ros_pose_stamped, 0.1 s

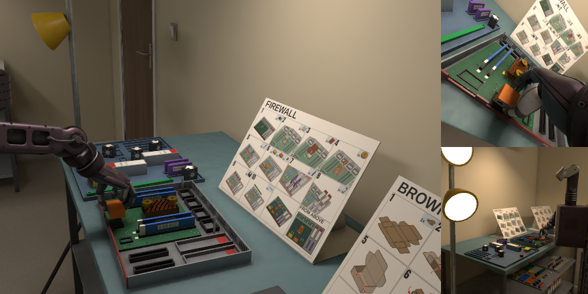R 192 -473 60, 0 1 -100, 88 -47 0, 31, tips 13 16 104, 20 60 105, 5 60 105, -9 36 47, -19 35 43. Base. Camera -373 -1228 554, 74 58 -34, 63 -78 4
pose: {position: {x: 0.1920, y: -0.4734, z: 0.0600}, orientation: {x: -0.858, y: -0.513, z: -0.002, w: 0.003}}
gripper: {position: 0.0312}
thumb: {thumb_x: 0.0125, thumb_y: 0.0161, thumb_z: 0.1042}
index: {index_x: 0.0200, index_y: 0.0596, index_z: 0.1053}
middle: {middle_x: 0.0052, middle_y: 0.0602, middle_z: 0.1051}
ring: {ring_x: -0.0090, ring_y: 0.0360, ring_z: 0.0469}
little: {little_x: -0.0185, little_y: 0.0353, little_z: 0.0430}
base: {forward: 0.0000, left: 0.0000, turn_left: 0.000}

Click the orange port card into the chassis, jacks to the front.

pose: {position: {x: 0.1949, y: -0.4730, z: 0.0568}, orientation: {x: -0.863, y: -0.505, z: -0.006, w: -0.002}}
gripper: {position: 0.0162}
thumb: {thumb_x: 0.0136, thumb_y: 0.0318, thumb_z: 0.1005}
index: {index_x: 0.0191, index_y: 0.0508, index_z: 0.1033}
middle: {middle_x: 0.0050, middle_y: 0.0534, middle_z: 0.1031}
ring: {ring_x: -0.0092, ring_y: 0.0362, ring_z: 0.0465}
little: {little_x: -0.0182, little_y: 0.0353, little_z: 0.0432}
